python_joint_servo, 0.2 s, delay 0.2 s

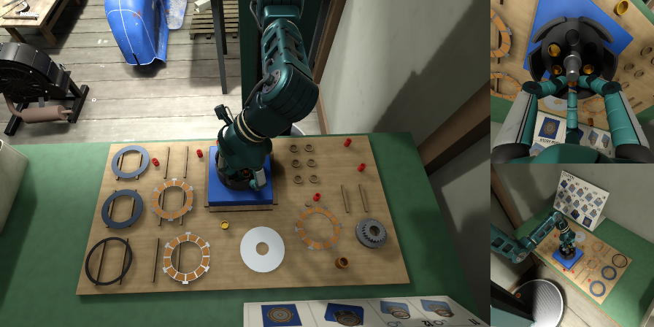R joints -8 5 98 -38 -95 -97, 433 -10 919, 6 5 -100, -19 98 4, 21, tips 0 -17 153, 15 9 153, -18 10 152. Torso joints 831. Base. Camera 679 30 1450, -46 -8 -89, -16 99 -1
arm.servo_j([-0.144, 0.091, 1.703, -0.657, -1.666, -1.696])
arm.gripper.move(0.021)
arm.move_thumb(0.000, -0.017, 0.153)
arm.move_index(0.015, 0.009, 0.153)
arm.move_middle(-0.018, 0.010, 0.152)
torso.move(0.831)
base.move(0.000, 0.000, 0.000)

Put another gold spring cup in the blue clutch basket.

arm.servo_j([-0.144, 0.088, 1.670, -0.655, -1.636, -1.674])
arm.gripper.move(0.006)
arm.move_thumb(0.000, -0.015, 0.153)
arm.move_index(0.012, 0.007, 0.151)
arm.move_middle(-0.019, 0.011, 0.152)
